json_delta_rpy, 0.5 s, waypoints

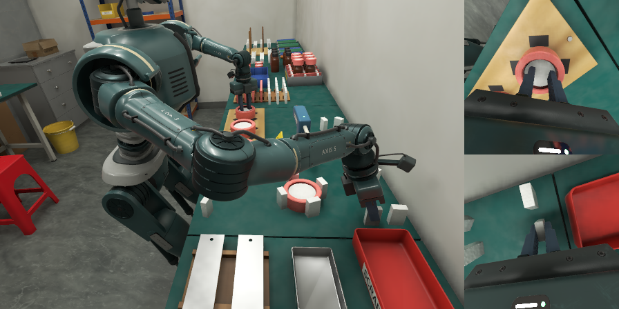R 598 -252 38, 34 -3 -94, -7 -100 1, 14. L 265 387 54, 1 0 -100, 87 50 1, 25. Base. Camera 351 -745 513, -12 84 -52, 99 9 -8

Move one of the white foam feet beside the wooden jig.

{"right": {"position": {"x": -8.7, "y": 5.5, "z": 47.3}, "rotation": {"roll": -0.5, "pitch": 0.0, "yaw": -2.0}, "grip": 0.11}, "left": {"position": {"x": 8.4, "y": -1.8, "z": 44.1}, "rotation": {"roll": -0.3, "pitch": -0.2, "yaw": 0.0}}}
